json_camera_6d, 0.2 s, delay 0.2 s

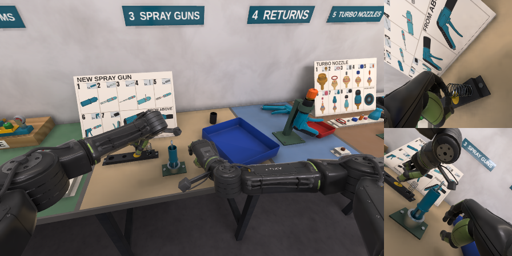R 10 106 616, -17 36 92, -27 -91 31, 18, tips 15 30 124, 23 63 125, 7 63 125, -10 40 66, -22 39 60. L -227 96 674, -41 83 37, 43 53 -73, 0, tips 18 -39 106, 19 -52 108, 7 -44 67, -10 -41 59, -22 -41 54. Base. Head -11 35. Camera 1284, 0 -81 -58
{"right": {"position": [0.010, 0.106, 0.616], "rotation": [-0.946, 0.197, -0.259, -0.274, -0.911, 0.310], "gripper": 0.018, "thumb": [0.015, 0.030, 0.124], "index": [0.023, 0.063, 0.125], "middle": [0.007, 0.063, 0.125], "ring": [-0.010, 0.040, 0.066], "little": [-0.022, 0.039, 0.060]}, "left": {"position": [-0.227, 0.096, 0.674], "rotation": [0.808, 0.141, 0.572, 0.426, 0.532, -0.732], "gripper": 0.000, "thumb": [0.018, -0.039, 0.106], "index": [0.019, -0.052, 0.108], "middle": [0.007, -0.044, 0.067], "ring": [-0.010, -0.041, 0.059], "little": [-0.022, -0.041, 0.054]}, "base": [0.000, 0.000, 0.000], "head": [-0.199, 0.620]}

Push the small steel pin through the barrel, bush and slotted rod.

{"right": {"position": [0.010, 0.106, 0.616], "rotation": [-0.946, 0.197, -0.258, -0.274, -0.910, 0.310], "gripper": 0.018, "thumb": [0.015, 0.030, 0.124], "index": [0.024, 0.063, 0.125], "middle": [0.007, 0.064, 0.125], "ring": [-0.010, 0.040, 0.066], "little": [-0.022, 0.039, 0.060]}, "left": {"position": [-0.228, 0.090, 0.671], "rotation": [0.807, 0.141, 0.573, 0.426, 0.532, -0.731], "gripper": 0.000, "thumb": [0.018, -0.042, 0.104], "index": [0.020, -0.049, 0.106], "middle": [0.007, -0.044, 0.067], "ring": [-0.011, -0.042, 0.059], "little": [-0.021, -0.040, 0.054]}, "base": [0.000, 0.000, 0.000], "head": [-0.198, 0.620]}
